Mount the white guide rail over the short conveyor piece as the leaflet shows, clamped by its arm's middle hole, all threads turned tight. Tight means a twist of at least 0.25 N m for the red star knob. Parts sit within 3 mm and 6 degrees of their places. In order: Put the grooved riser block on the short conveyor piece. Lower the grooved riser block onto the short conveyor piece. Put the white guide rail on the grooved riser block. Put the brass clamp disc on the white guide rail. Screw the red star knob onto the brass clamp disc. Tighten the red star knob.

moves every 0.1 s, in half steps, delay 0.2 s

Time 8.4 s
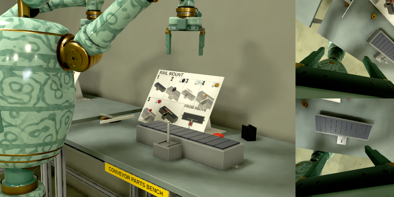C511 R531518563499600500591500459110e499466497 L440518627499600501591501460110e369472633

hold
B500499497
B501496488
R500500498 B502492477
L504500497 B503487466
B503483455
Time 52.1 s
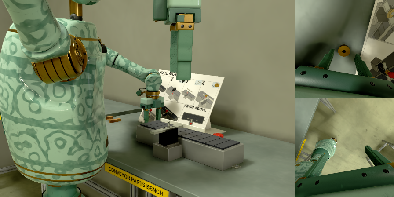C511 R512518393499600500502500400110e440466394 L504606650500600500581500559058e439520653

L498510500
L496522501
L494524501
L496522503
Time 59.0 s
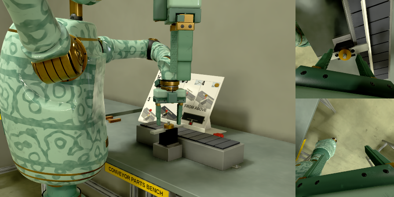C511 R512518393499600500502500400110e440466394 L518581556500600500597500523066e503515626

L552472551500508502500
L579514576500510502500
L589538584500510500500
L589544584500510498500
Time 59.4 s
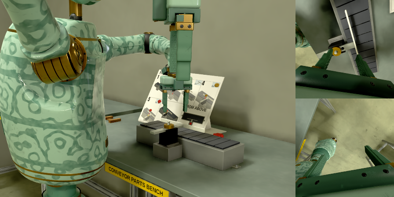C511 R512518393499600500502500400110e440467394 L529573566499600500598501518066e498509631

L587546585500512498500
L587546587502512498500
L589546586502510498500
L589548584500510498500
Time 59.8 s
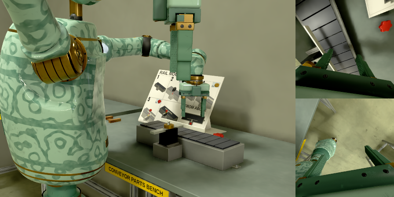C511 R512518393499600500502500400110e440467394 L546581582499600499599501510066e496512633

L584550583500512498500
L579552576501510496500
L572554569501508496500
L558554556502508498500
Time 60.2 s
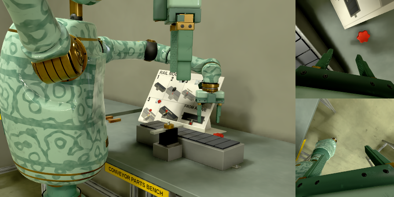C511 R512518393499600500502500400110e440467394 L564591600499600499600501502066e500517629

L535548535
L516534516
hold
hold
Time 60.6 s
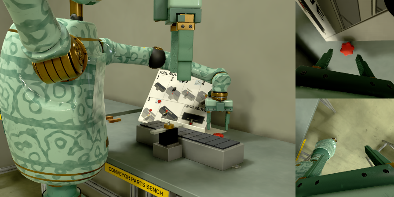C511 R512518393499600500502500400110e440467394 L575601610499600499600501498066e506524620

L500500500
hold
L500506500
L502520502500502500500
